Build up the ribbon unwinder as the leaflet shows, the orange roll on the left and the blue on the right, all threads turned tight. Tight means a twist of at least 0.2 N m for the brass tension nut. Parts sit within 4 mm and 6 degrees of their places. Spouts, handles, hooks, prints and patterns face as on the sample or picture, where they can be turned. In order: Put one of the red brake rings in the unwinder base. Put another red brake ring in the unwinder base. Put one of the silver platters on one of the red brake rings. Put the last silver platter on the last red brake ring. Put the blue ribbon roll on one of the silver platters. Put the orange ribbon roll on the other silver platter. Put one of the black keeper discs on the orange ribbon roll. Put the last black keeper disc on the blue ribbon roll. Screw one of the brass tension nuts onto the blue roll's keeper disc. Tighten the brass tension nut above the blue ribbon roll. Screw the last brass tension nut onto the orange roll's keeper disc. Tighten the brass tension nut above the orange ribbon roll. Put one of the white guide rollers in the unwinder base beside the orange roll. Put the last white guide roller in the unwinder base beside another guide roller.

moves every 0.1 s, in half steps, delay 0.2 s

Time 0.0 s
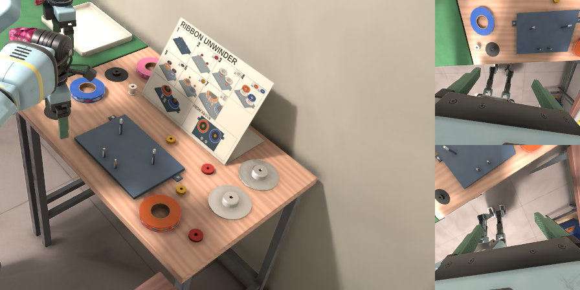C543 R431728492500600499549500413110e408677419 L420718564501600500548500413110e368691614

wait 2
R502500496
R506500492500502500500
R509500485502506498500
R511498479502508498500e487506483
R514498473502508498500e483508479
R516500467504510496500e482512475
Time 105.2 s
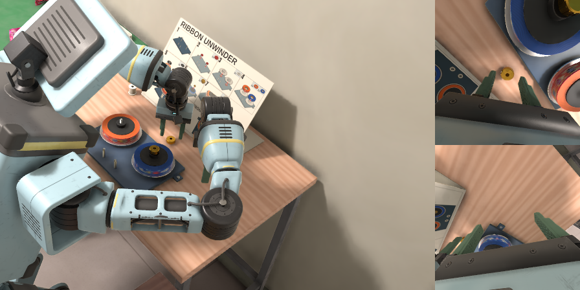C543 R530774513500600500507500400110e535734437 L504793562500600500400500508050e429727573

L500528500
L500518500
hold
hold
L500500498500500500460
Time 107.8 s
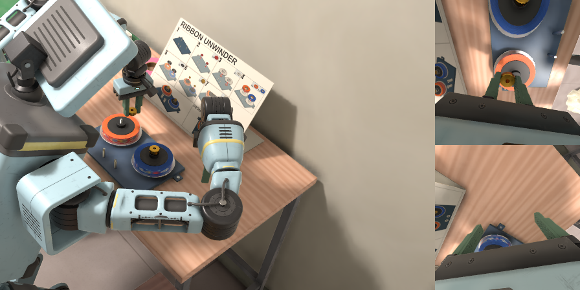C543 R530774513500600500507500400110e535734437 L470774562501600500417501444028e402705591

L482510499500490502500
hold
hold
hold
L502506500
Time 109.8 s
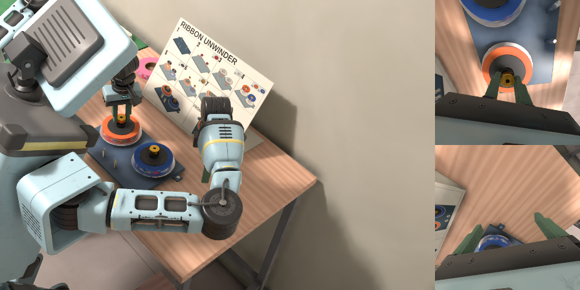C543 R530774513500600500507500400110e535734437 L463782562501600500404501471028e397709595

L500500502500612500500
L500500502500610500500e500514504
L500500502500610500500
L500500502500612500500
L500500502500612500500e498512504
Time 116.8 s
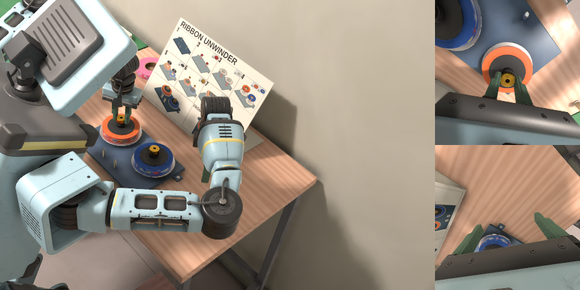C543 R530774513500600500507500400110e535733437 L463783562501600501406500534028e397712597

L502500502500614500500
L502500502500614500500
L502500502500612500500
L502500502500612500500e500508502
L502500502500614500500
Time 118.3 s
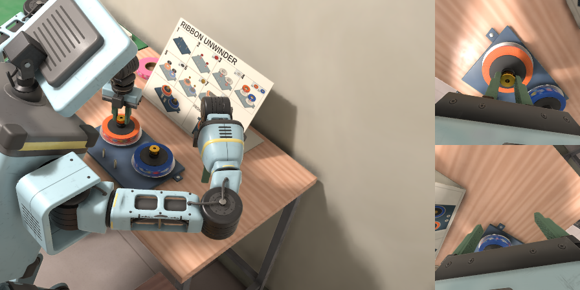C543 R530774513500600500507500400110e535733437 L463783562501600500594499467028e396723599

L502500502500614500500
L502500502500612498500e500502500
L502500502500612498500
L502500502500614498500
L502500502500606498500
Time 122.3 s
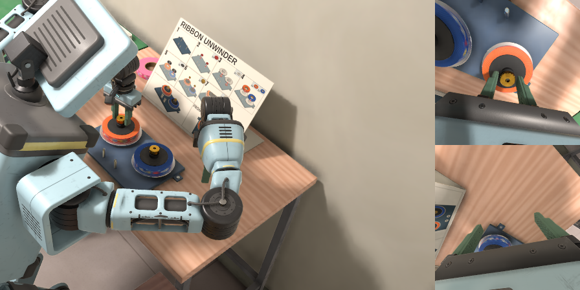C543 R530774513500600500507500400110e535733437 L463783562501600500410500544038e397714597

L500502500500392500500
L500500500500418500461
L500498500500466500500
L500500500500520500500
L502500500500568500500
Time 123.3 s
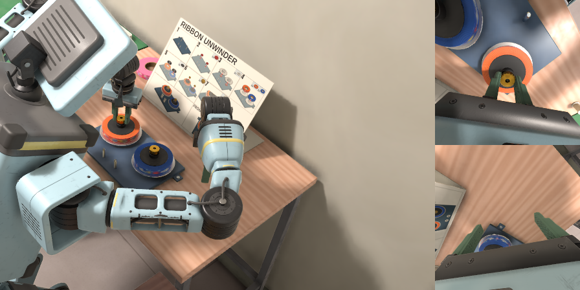C543 R530774513500600500507500400110e535733437 L463783562501600501405500531028e397713597

L502500500500606500500e498512504
L502500500500606500500
L502500502500606500500
L502500502500606500500e496510504
L502500502500606500500
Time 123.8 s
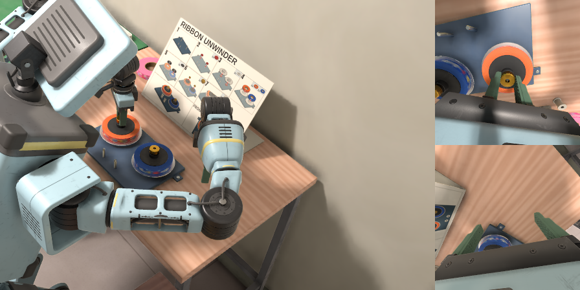C543 R530774513500600500507500400110e535733437 L463783562501600501473499596028e397717598

L502500502500606500500
L502500502500606500500e500508502
L502500502500606500500
L502500502500606500500
L502500502500606500500
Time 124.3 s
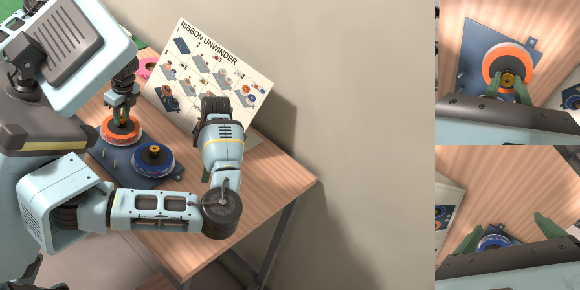C543 R530774513500600500507500400110e535733437 L463783562501600501566499575028e397720599

L502500502500606500500e498506502
L502500502500606500500
L502500502500606500500
L502500502500606500500
L502500502500606500500
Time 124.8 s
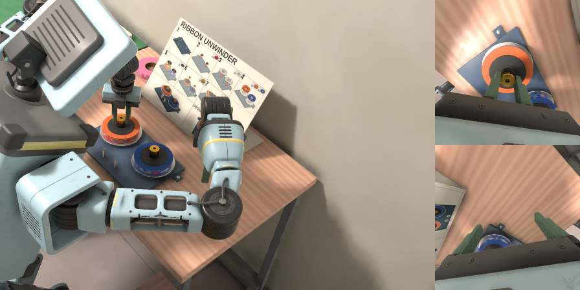C543 R530774513500600500507500400110e535733437 L463783562501600500599499487028e396722599

L502500502500606500500e500500500
L502498502500606500500
L502498502500584500500
L502498502500544500500
hold
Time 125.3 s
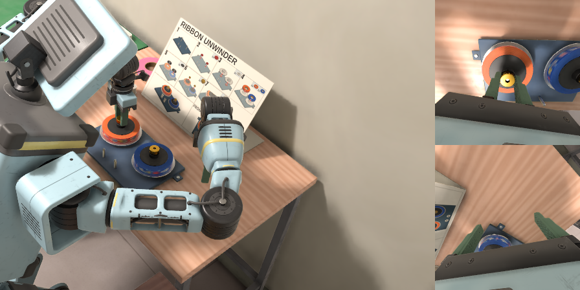C543 R530774513500600500507500400110e535733437 L463783562501600500547500412028e396724600

hold
L502498502500502498514
hold
hold
L500500500500502500500
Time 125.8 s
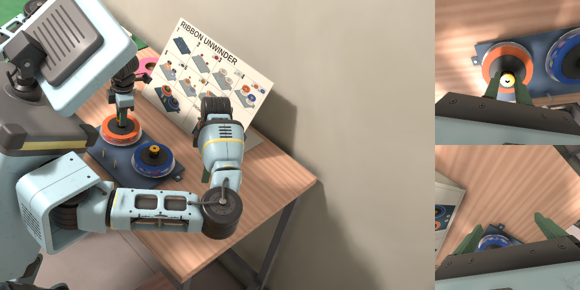C543 R530774513500600500506500400110e535733437 L464783562501600500538500407037e396725600

L500498500
L500482500
L494462502500498500507
L469458518500490500500
L440466534500482500500
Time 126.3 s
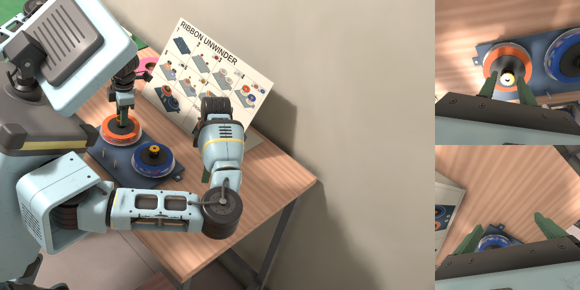C543 R530774513500600500507500400110e535733437 L464780562501600500537500407042e396724600

L419480547500476500500
L409492554500472500500e397498524
L405500556500470502500e391502521
L405500556500470502500e389504513
L405500556500472502500e388506505
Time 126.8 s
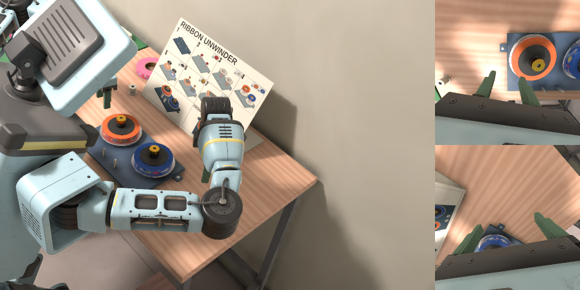C543 R530774513500600500507500400110e535733437 L445774573502600500554499416049e378721605

L405500554500472502500
L407500554500472500500
L407502556500472500500
L407514554500472502500
L411526552500472502500
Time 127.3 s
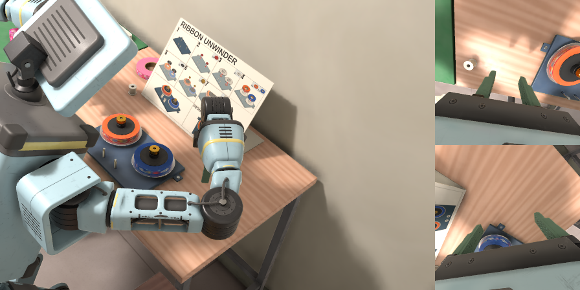C543 R530774513500600500507500400110e535733437 L420774588502600500575499434049e347724606

L423548545500476502500
L438562536500482500500
L457558525500488500500
L473542516500492500500
L488522507
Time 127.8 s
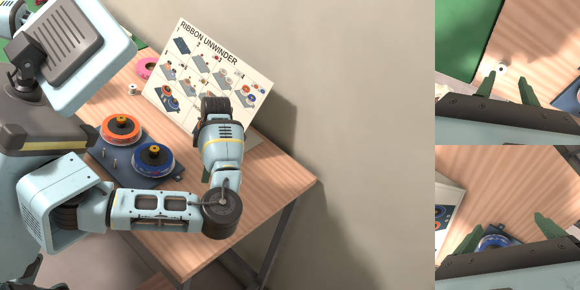C543 R530774513500600500507500400110e535733437 L399785599501600500587499451049e323732598

hold
hold
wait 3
L502500500
hold
hold
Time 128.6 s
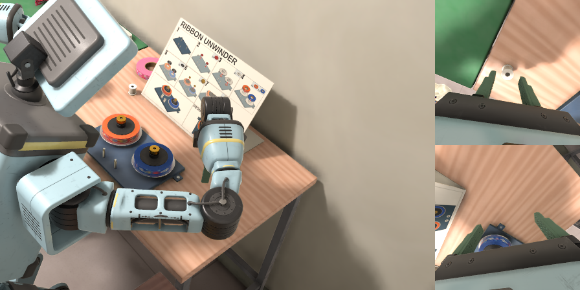C543 R530774513500600500507500400110e535733437 L397789601501600500588499453049e319734596

hold
L500512500500498502500
L498524500500496502500
L498532500e502500502
L500532500
L500530500
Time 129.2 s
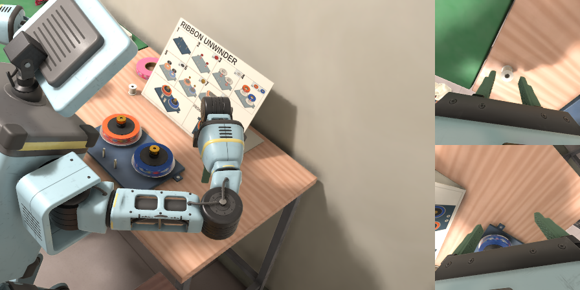C543 R530774513500600500507500400110e535733437 L397792601500600500589500455049e320734597

L500526498
L500516500
hold
L500500500
L500498500500500500460
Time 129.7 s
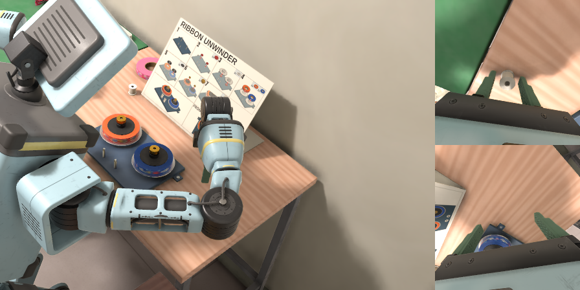C543 R530774513500600500507500400110e535733437 L397799601500600500589500455049e320735597

L500500500500500500460
L500500500500500500460
L500500500500500500472
hold
hold
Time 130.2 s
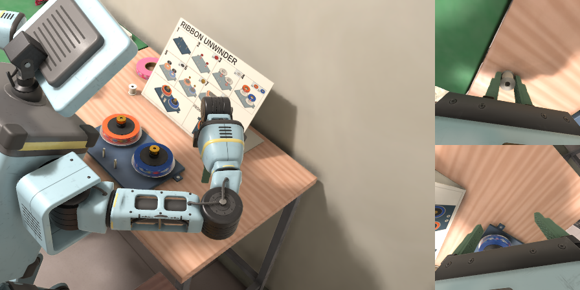C543 R530774513500600500507500400110e535733437 L397799601500600500589500455027e320735597

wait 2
L500480500
L500456498
L507432492
L517424481
L538430460
L554450441e558472529
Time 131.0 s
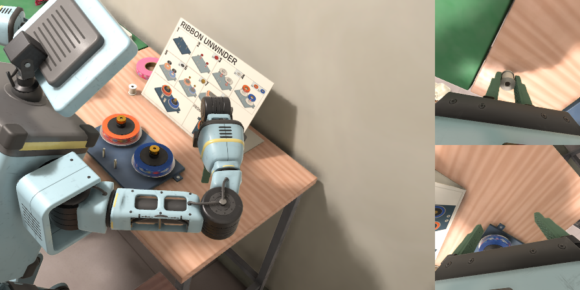C543 R530774513500600500507500400110e535733437 L397791600501600500589500455027e320733597

L566474426e580470533
L571490418e592476534
L573500415e602482528
L573500415e610482521
L573500415e617480513
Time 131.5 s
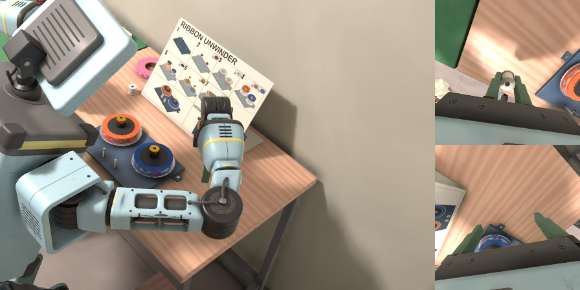C543 R530774513500600500506500400110e535732437 L412779584500600501589500455027e338727604

L573502413e620480503
L575500415e624482494
L573500415e623486484
L573498415e621488475
L573500417e614488467
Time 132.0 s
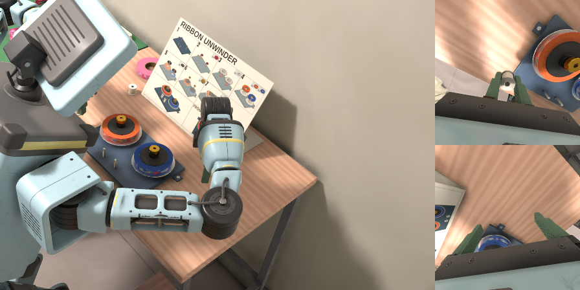C543 R530774513500600499507499400110e535733437 L431779561500600501589500455027e370722606

L573504417
L567510424
L549516443
L530520464
L513514483
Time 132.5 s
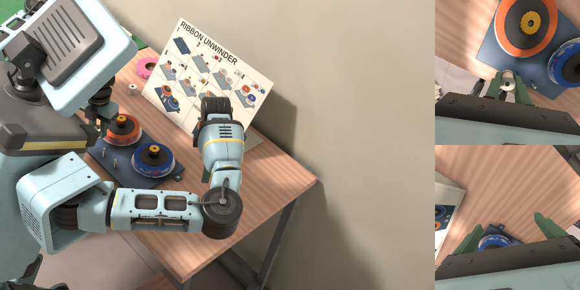C543 R530774513500600500507500400110e535733437 L451780539500600501589500455027e401719596

hold
hold
hold
hold
L500508502
L500516502
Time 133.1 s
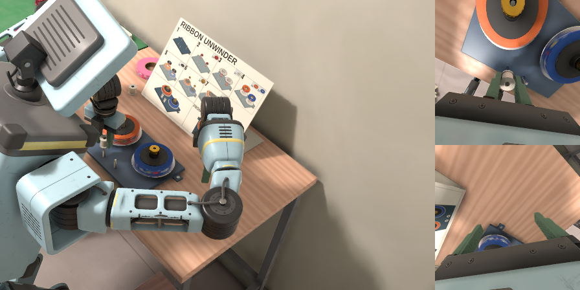C543 R530774513500600500507500400110e535733437 L455783534500600500589500455027e407721593

L500518502500502498500
L500516500
L498514500500500500500
L500516500
L500526500
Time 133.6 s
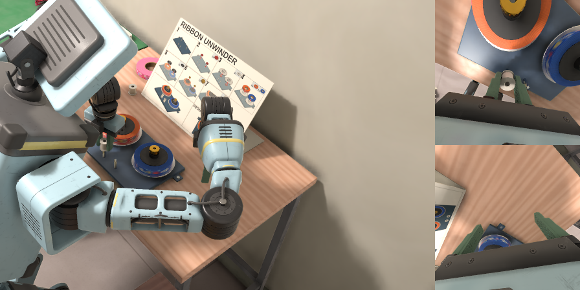C543 R530774513500600500507500400110e535733437 L455787534501600500589499454027e407723594

L500536500
L500536500
L502530500e506512498
L500518500e504504498
hold
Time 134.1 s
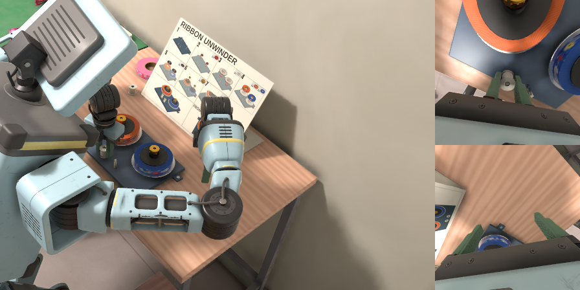C543 R530774513500600500507500400110e535733437 L455795534501600500589499454027e408728594

hold
hold
L500500502500500500514
hold
hold
hold
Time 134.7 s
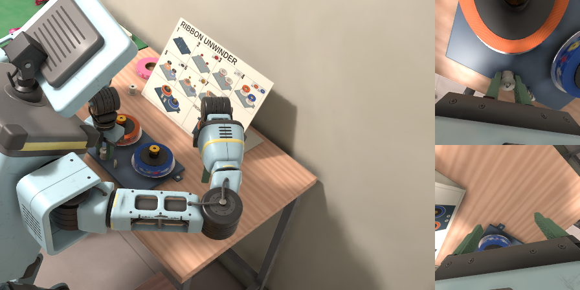C543 R530774513500600500507500400110e535733437 L455796534501600500589500454031e408728594

L500498500
L500482500
L500462500
L500438502
L503426512500502500508
L506432538500506500500
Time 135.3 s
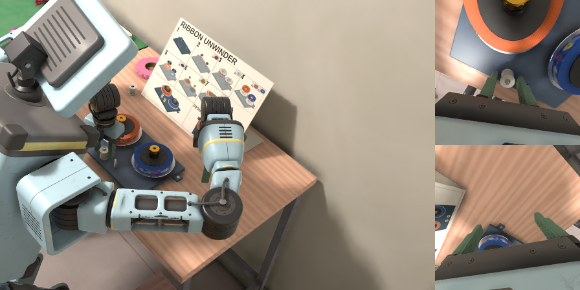C543 R530774513500600500507500400110e535733437 L455792534501600500589499454041e407726594

L508448564500512500500
L509472586500514500500e451488523
L512490599500516500500
L514500603500518500500
L512502603502518502500
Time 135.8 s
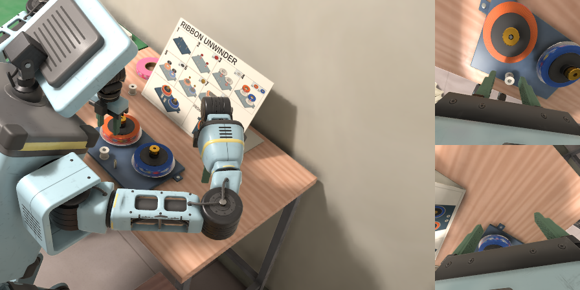C543 R530774513500600500507500400110e535733437 L456777546501600500585499448049e398719598

L512500603502518500500
L512500603502518500500
L514502603500518500500
L514502603500518500500
L514500603502518500500e492500502
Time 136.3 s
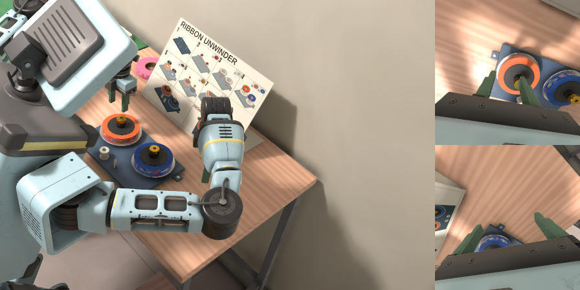C543 R530774513500600500507500400110e535733437 L460776574501600500576500435049e388723603

L514500603502518500500
L514508601502518500500
L512520597500518500500
L511538585500516500500
L510554572502512498500
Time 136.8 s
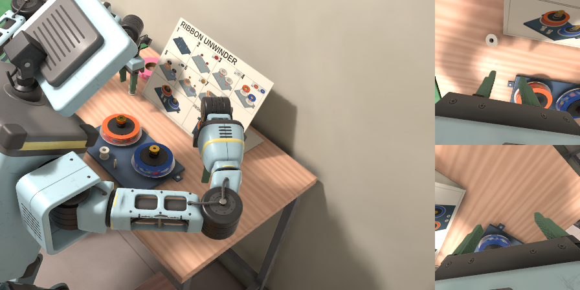C543 R530774513500600500506500400110e535733437 L463777602501600500564500423049e386725603

L507552550502510498500
L504538530
L503520512
hold
hold
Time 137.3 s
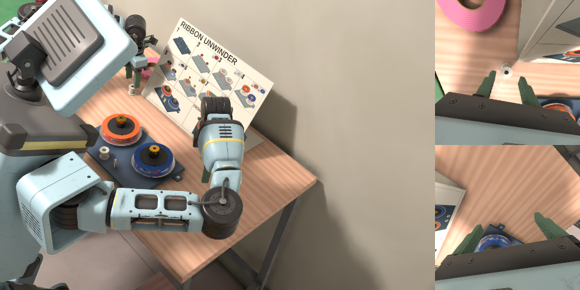C543 R530774513500600500507500400110e535733437 L465788619501600500555500417049e390732603

hold
L498512500
L498524500
L498532500500498502500
L500532500
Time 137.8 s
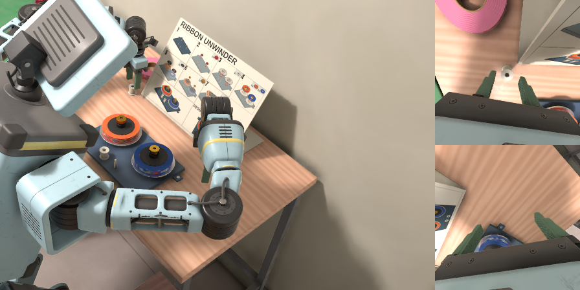C543 R530774513500600500507500400110e535733437 L466790620501600501555500417049e390732603

L500530500500500500500
L500526500
L500516500
hold
hold
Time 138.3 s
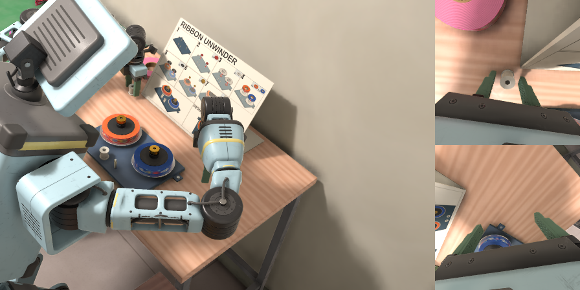C543 R530774513500600500507500400110e535733437 L465798620501600501556500417049e390736603

L500500500500500500460
L500500500500500500460
L500500500500500500460
L500500500500500500472
hold
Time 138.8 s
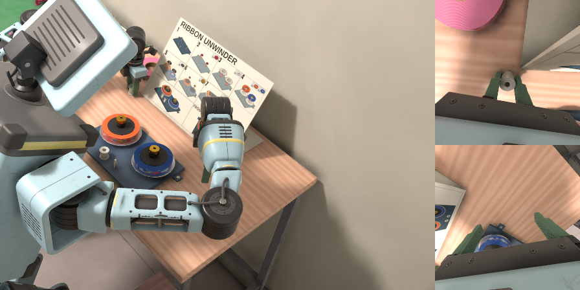C543 R530774513500600500507500400110e535733437 L465799620501600501556500417028e390737603

hold
L500480500
L500458500
L500436496
L499424488500502500500
L500420472500504500500
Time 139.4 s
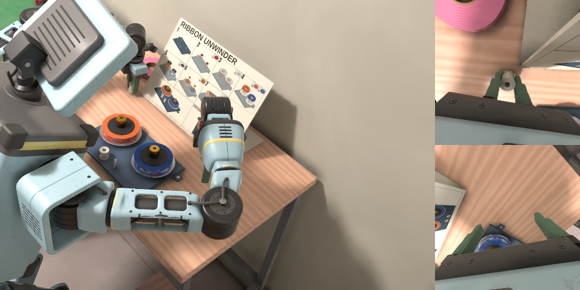C543 R530774513500600500507500400110e535733437 L466794620501600501556500417027e390735603

L501428456500504500500e496456498
L500442432500506502500
L499456412500508502500
L500478402498510500500
L500492398498512500500
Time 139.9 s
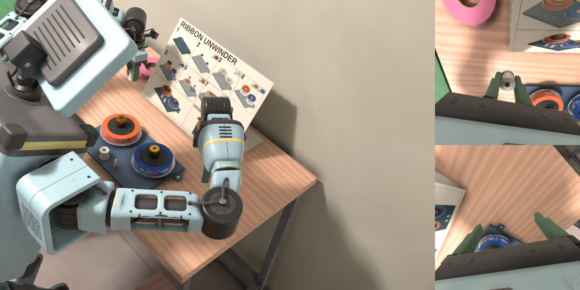C543 R530774513500600500506500400110e535733437 L465775610501600501553501415027e389724603

L500498394498512500500
L500498394500510500500
L500500396500510500500
L500500396498512500500
L500500394498512500500e535490484
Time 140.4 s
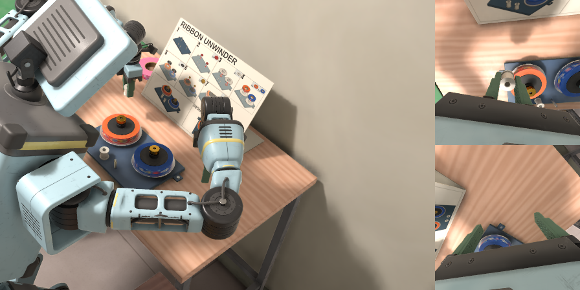C543 R530774513500600500507500400110e535733437 L465772582501600501544501410027e391722602

L500500394498510500500e541488479
L500500396500510500500e545490475
L500500396500512500500e548488471
L500504396498512500500
L500510398498510500500
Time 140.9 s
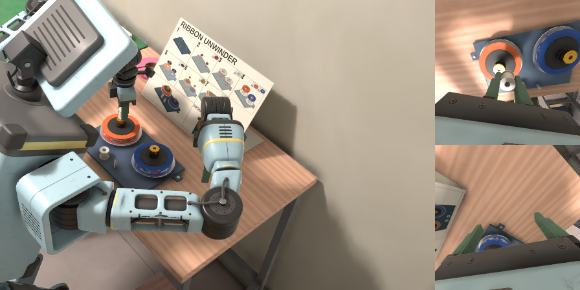C543 R530774513500600500507500400110e535733437 L465773554501600501535501406027e401720596

L500528406500510500500
L499542420500508500500
L499544444498506500500
L500536466498504500500
L499520486
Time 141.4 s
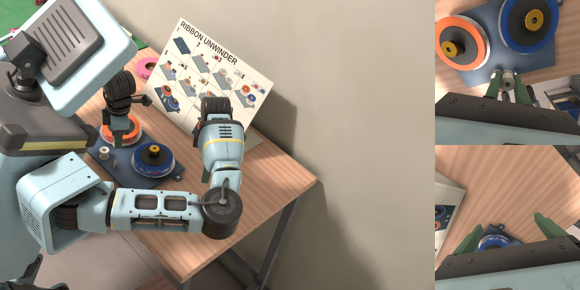C543 R530774513500600500507500400110e535733437 L465778528501600501526501403027e415721587

L500506496
hold
hold
L502508502
L502516502
L500518500
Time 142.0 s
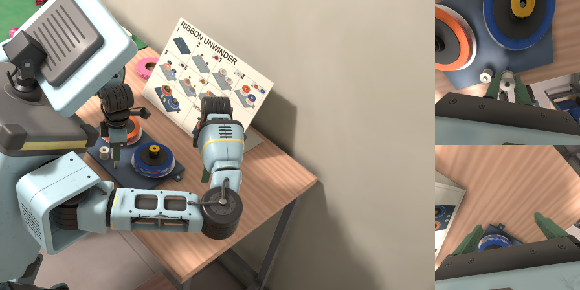C543 R530774513500600500507500400110e535733437 L465783524500600500524500403027e418723585

L500516500
L500514500
L500516500
L500526500
L500536500
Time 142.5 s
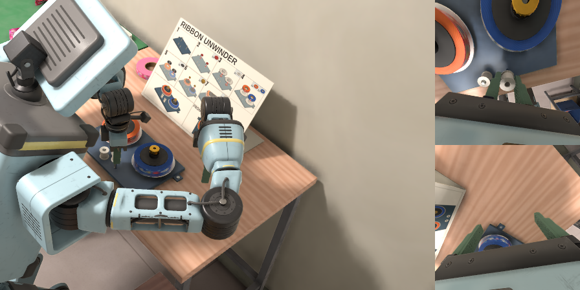C543 R530774513500600500507500400110e535733437 L465787524500600500524500403027e419726585

L500536500e504512498
L500530500
L500518500
hold
hold
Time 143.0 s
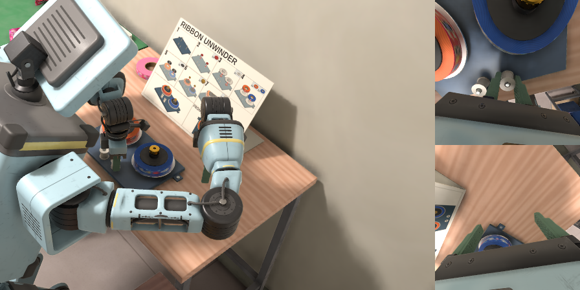C543 R530774513500600500506500400110e535733437 L465795524500600500524500403027e419729585

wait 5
L500502502502500500514
hold
L500502500500500500500
hold
L500490500
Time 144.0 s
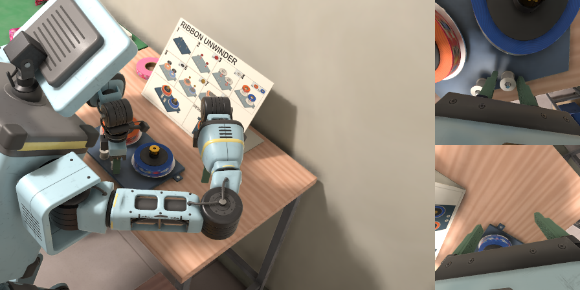C543 R530774513500600500507500400110e535733437 L465796524501600501524501403041e420730584

L500474500
L500452500
L500434502
L494424504
L484422507
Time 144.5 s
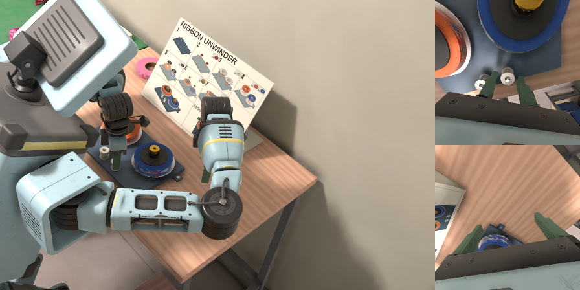C543 R530774513500600500507500400110e535733437 L465789524501600501524500403041e419727585

L471428516500500500540
L453436523500500500540
L438450532500498500540e444470533
L428468536500498502540e436478538
L434486532500500502531e440490536
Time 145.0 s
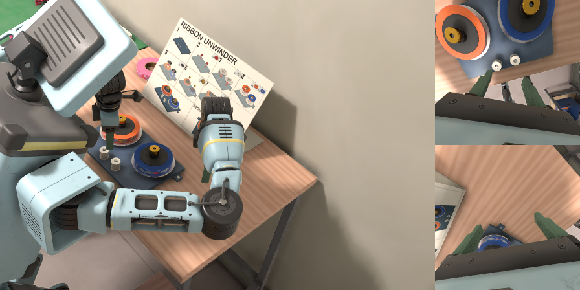C543 R530774513500600500507500400110e535733437 L457770528501600501525500403071e412717588

L449496525500500500500
L471500514
L488498505
L498500500
hold
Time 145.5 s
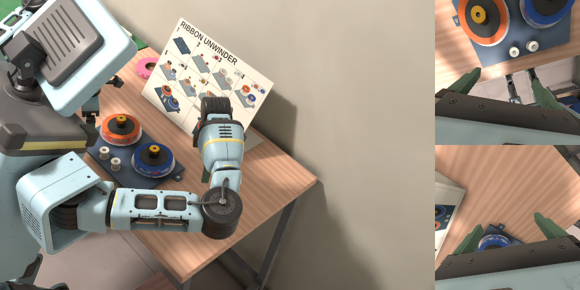C543 R530774513500600500507500400110e535733437 L444767534501600500525500403109e398714596

hold
hold
hold
hold
hold
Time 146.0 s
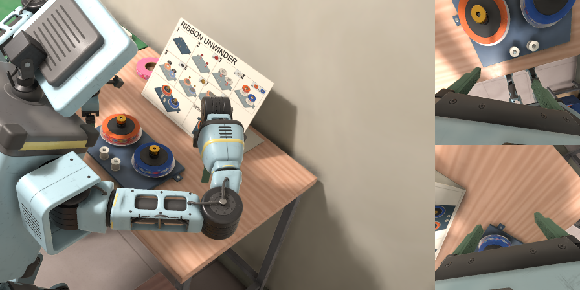C543 R530774513500600500506500400110e535733437 L444767534501600500525500403109e398714596

hold
hold
hold
hold
hold
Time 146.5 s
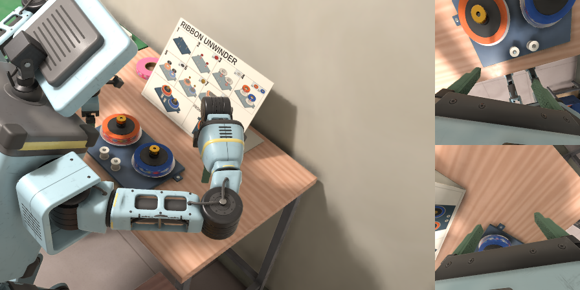C543 R530774513500600500507500400110e535733437 L444767534501600501525500403109e398714596

done
